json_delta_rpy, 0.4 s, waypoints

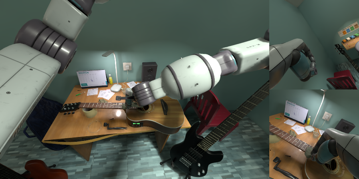R 636 -6 166, 6 21 -98, 100 0 6, 0, tips 19 46 154, 26 62 154, 9 56 79. L 715 -278 727, 12 -49 -86, -22 83 -51, 0, tips 24 -49 133, 28 -65 135, 9 -55 82. Base. Head -6 40. Camera 225 -8 637, 76 -8 -64, -10 -99 0

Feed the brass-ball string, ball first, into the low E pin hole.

{"right": {"position": {"x": -0.2, "y": -0.1, "z": 0.3}, "thumb": {"thumb_x": 3.3, "thumb_y": 15.7, "thumb_z": -4.6}, "index": {"index_x": 1.9, "index_y": -13.1, "index_z": -5.4}, "middle": {"middle_x": 0.0, "middle_y": -0.6, "middle_z": -0.6}}, "left": {"position": {"x": -0.3, "y": -0.1, "z": -0.1}, "rotation": {"roll": 0.0, "pitch": 0.0, "yaw": -0.1}, "thumb": {"thumb_x": 0.0, "thumb_y": -1.0, "thumb_z": -2.0}, "index": {"index_x": 0.3, "index_y": 1.1, "index_z": -1.0}, "middle": {"middle_x": 0.0, "middle_y": 0.0, "middle_z": 2.7}}, "base": {"forward": -0.1, "left": -0.1, "turn_left": 0.0}, "head": {"pan": -0.1, "tilt": 0.0}}
